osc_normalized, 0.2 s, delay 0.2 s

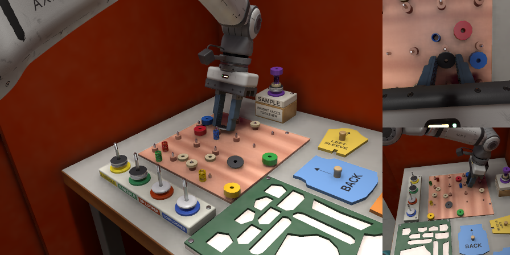R 705 -122 18, -27 17 -95, 53 85 0, 31. Base. Camera 7 -243 368, 86 25 -45, 23 -97 -9

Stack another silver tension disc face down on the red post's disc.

[-0.005, 0.000, 0.072, 0.000, 0.000, 0.000, 0.59, 0.000, 0.000, 0.000]
